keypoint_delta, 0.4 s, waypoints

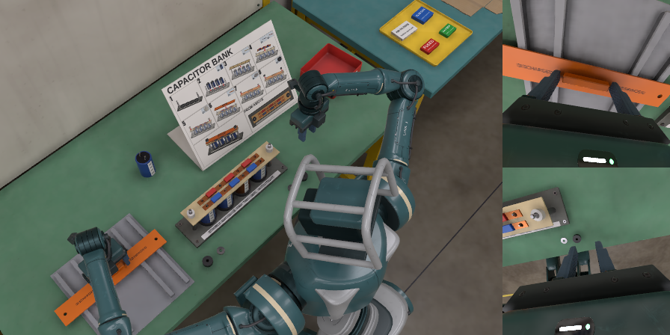R 144 1223 866, 1 100 0, 70 -1 71, 34. L -406 1360 494, -1 100 -1, 71 1 70, 92. Base. Camera 1394, -1 85 52, 100 1 0

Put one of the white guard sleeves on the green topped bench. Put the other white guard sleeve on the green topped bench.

R483500499 L506444505481499479522501520 B500500500
